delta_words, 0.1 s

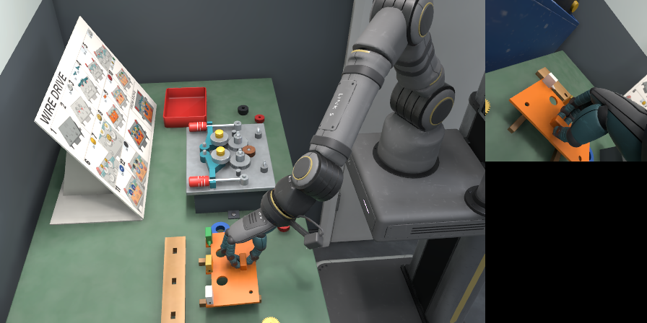R 1 700 541, -6 100 0, -100 -6 -8, 8, tips 13 29 104, 20 49 105, 5 49 105. Base. Camera 1583, 0 66 76, 100 0 0

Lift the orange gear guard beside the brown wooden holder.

R right 1 down 22 near 1 tipaway 0 close 8t500510497i499495498m500493497 B500500500
